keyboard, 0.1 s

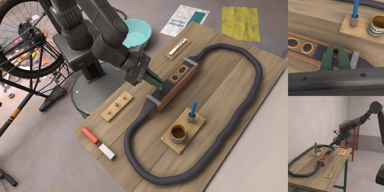R -3 545 392, 73 64 -24, -32 0 -95, 9. Camera 1462, -9 84 53, 99 11 0

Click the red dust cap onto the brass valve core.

> d1 f4 x9
